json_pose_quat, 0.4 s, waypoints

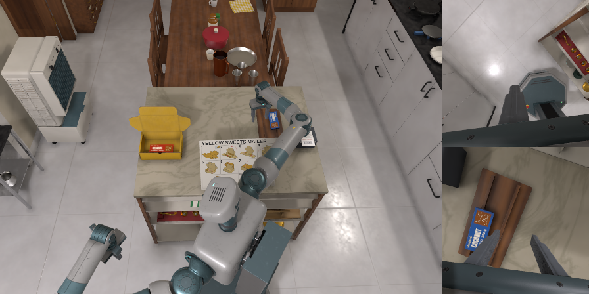R 305 -847 102, -5 -4 -100, 69 72 -6, 72. L 436 261 185, 0 0 -100, 0 -100 0, 0. Base. Camera -131 411 1637, 28 -50 -82, -85 -52 3
{"right": {"position": [0.305, -0.847, 0.102], "rotation": [0.017, -0.376, -0.926, 0.026], "gripper": 0.072}, "left": {"position": [0.436, 0.261, 0.185], "rotation": [0.001, -1.000, 0.001, -0.001], "gripper": 0.000}, "base": [0.000, 0.000, 0.000]}

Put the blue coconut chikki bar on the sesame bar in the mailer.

{"right": {"position": [0.246, -0.946, 0.087], "rotation": [0.019, -0.460, -0.887, 0.037]}, "left": {"rotation": [0.000, -1.000, 0.001, -0.001]}}
